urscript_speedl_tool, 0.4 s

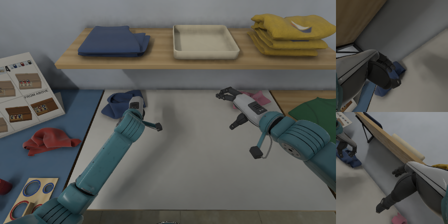R 200 402 347, -24 82 52, -35 -57 74, 96, tips 16 -13 123, 21 106 124, 4 107 125. L -116 510 436, -2 91 42, 15 42 -90, 33, tips 15 -22 124, 21 -71 125, 5 -71 125. Base. Head 0 50. Camera 605, 0 76 65, 100 0 0

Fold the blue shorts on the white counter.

speedl(in_tool([0.000, 0.000, 0.000, 0.00, 0.00, 0.00]), a=5) # right
rq_move(0) # right
set_thumb([0.000, 0.000, 0.000]) # right
set_index([0.000, 0.000, 0.000]) # right
set_middle([0.000, 0.000, 0.000]) # right
speedl(in_tool([0.057, -0.090, 0.111, -0.33, -0.02, -0.44]), a=5) # left
rq_move(202) # left
set_thumb([0.000, -0.011, -0.002]) # left
set_index([0.000, 0.010, -0.001]) # left
set_middle([0.000, 0.005, -0.001]) # left
set_base([0.000, 0.000, 0.000])
set_head([0.00, 0.00])
